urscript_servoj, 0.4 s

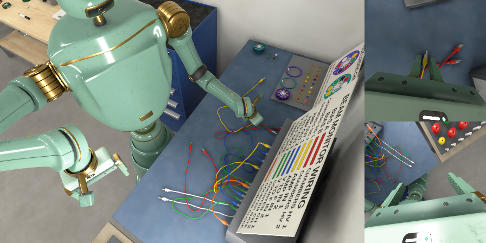R joints 119 48 -100 109 -109 115 -159, 419 -224 405, 0 0 -100, 0 -100 0, 110. L joints 0 14 5 100 19 -114 -64, 352 456 26, 4 55 -83, 100 -10 -2, 21. Torso joints 430. Base. Camera 749 -115 993, -52 23 -82, 55 83 -11
servoj([2.0856, 0.8453, -1.7508, 1.8972, -1.8956, 1.9990, -2.7679]) # right
rq_move(0) # right
servoj([0.0084, 0.2523, 0.0897, 1.7421, 0.3328, -1.9863, -1.1188]) # left
rq_move(206) # left
set_torso([0.430])
set_base([0.000, 0.000, 0.0000])

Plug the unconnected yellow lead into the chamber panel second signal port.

servoj([0.0008, 0.2626, 0.0810, 1.7234, 0.3267, -1.9549, -1.1169]) # left
set_base([0.000, 0.000, -0.0001])
